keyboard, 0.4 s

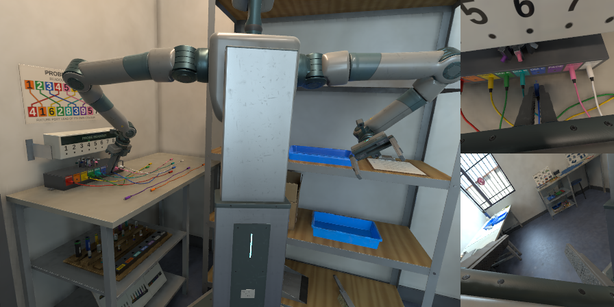R 508 188 804, -25 33 -91, -69 60 41, 128. L -630 382 1279, -46 88 14, 31 1 95, 10. Base. Camera 1235, 1 20 98, 100 -4 0

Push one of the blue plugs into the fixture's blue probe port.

L> a2 f2 w2 e1 x10
